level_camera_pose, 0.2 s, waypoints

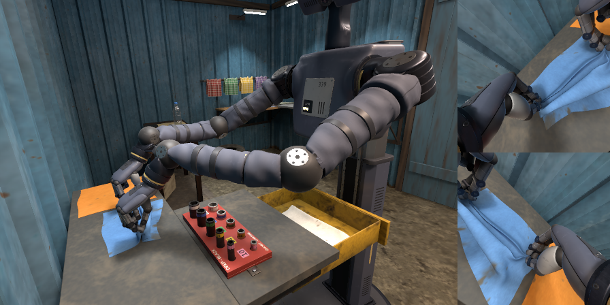R -350 370 719, -1 100 0, -76 -1 -65, 0, tips 17 33 123, 23 48 124, 7 44 124, -10 43 56, -22 41 51. L -261 367 557, -1 100 0, 95 0 33, 0, tips 18 -38 124, 23 -50 126, 5 -38 120, -10 -43 56, -22 -42 51. Base. Camera 1207, -2 29 96, 100 5 0
R413592430499600500424499435000t500500500i500500500m500500500r500500500l500500500 L435592389499600500595500533000t500500500i500500500m500500500r500500500l500500500 B500500500

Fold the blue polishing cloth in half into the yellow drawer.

R413592430500600499424500435000t500517494i498494497m498493496 L435592389498600500594502533000t500482493i497512495m500501499l501501501 B501500500
